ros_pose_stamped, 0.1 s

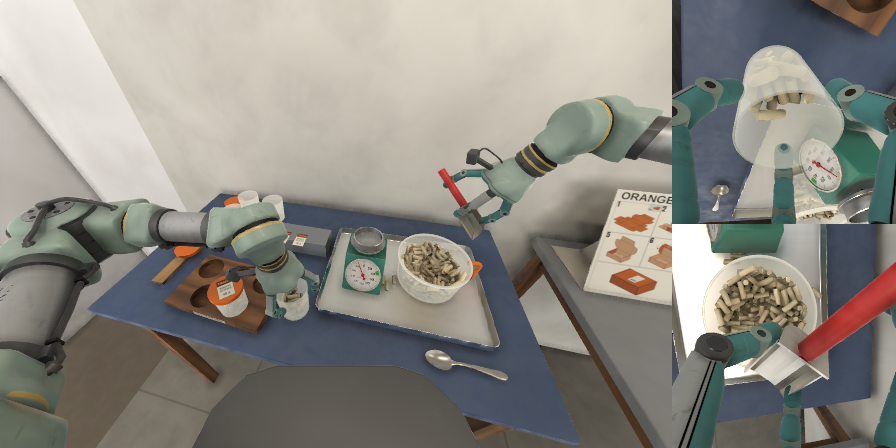R 538 -300 1049, 27 38 -89, 73 -68 -7, 88, tips 0 -11 147, 67 40 145, -53 42 145. L 407 103 906, 17 -8 -98, 79 60 9, 71, tips 0 44 146, 37 -21 146, -37 -22 146. Base. Head 0 40. Camera 111 -1 1369, 76 0 -65, 0 -100 0
right_pose: {position: {x: 0.5383, y: -0.2997, z: 1.0488}, orientation: {x: -0.895, y: -0.377, z: -0.204, w: 0.124}}
right_gripper: {position: 0.0885}
right_thumb: {thumb_x: 0.0000, thumb_y: -0.0107, thumb_z: 0.1471}
right_index: {index_x: 0.0670, index_y: 0.0405, index_z: 0.1446}
right_middle: {middle_x: -0.0534, middle_y: 0.0417, middle_z: 0.1452}
left_pose: {position: {x: 0.4074, y: 0.1033, z: 0.9057}, orientation: {x: 0.447, y: 0.890, z: 0.004, w: 0.092}}
left_gripper: {position: 0.0706}
left_thumb: {thumb_x: 0.0000, thumb_y: 0.0439, thumb_z: 0.1460}
left_index: {index_x: 0.0373, index_y: -0.0215, index_z: 0.1465}
left_middle: {middle_x: -0.0370, middle_y: -0.0217, middle_z: 0.1462}
base: {forward: 0.0000, left: 0.0000, turn_left: 0.000}
head: {pan: 0.000, tilt: 0.699}

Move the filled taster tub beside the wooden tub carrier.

right_pose: {position: {x: 0.5382, y: -0.2999, z: 1.0489}, orientation: {x: -0.895, y: -0.377, z: -0.204, w: 0.123}}
right_gripper: {position: 0.0737}
right_thumb: {thumb_x: 0.0000, thumb_y: 0.0117, thumb_z: 0.1334}
right_index: {index_x: 0.0659, index_y: 0.0309, index_z: 0.1462}
right_middle: {middle_x: -0.0484, middle_y: 0.0205, middle_z: 0.1468}
left_pose: {position: {x: 0.3932, y: 0.1200, z: 0.8686}, orientation: {x: 0.447, y: 0.890, z: 0.004, w: 0.089}}
left_gripper: {position: 0.0559}
left_thumb: {thumb_x: 0.0000, thumb_y: 0.0389, thumb_z: 0.1460}
left_index: {index_x: 0.0295, index_y: -0.0173, index_z: 0.1448}
left_middle: {middle_x: -0.0310, middle_y: -0.0167, middle_z: 0.1452}
base: {forward: 0.0000, left: -0.0001, turn_left: 0.000}
head: {pan: 0.001, tilt: 0.699}
